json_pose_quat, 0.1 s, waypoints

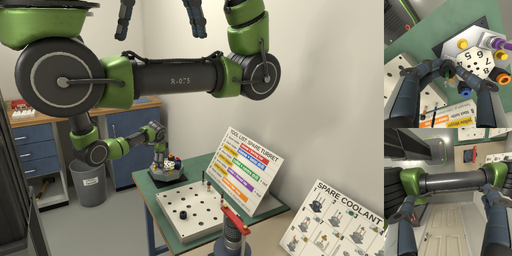R 258 -222 1616, 0 0 -100, 100 0 0, 126, tips 0 -75 146, 12 74 147, -12 74 147. L 469 457 919, -2 -2 -100, 57 82 -2, 23, tips 0 22 145, 12 -19 147, -12 -19 146. Base. Camera 85 -691 1639, 41 82 -39, 90 -44 0
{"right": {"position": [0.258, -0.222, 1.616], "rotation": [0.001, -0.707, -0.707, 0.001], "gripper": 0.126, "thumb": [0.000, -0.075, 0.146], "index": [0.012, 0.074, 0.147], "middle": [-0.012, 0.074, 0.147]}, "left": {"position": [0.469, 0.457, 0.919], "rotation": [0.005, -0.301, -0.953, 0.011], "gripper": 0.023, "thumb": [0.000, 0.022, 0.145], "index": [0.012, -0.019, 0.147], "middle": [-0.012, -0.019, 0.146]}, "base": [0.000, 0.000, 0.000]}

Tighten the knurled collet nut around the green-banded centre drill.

{"right": {"position": [0.258, -0.223, 1.616]}, "left": {"position": [0.468, 0.458, 0.919], "rotation": [-0.002, -0.361, -0.933, 0.003], "gripper": 0.026, "thumb": [0.000, 0.024, 0.145], "index": [0.012, -0.021, 0.147], "middle": [-0.012, -0.021, 0.146]}}
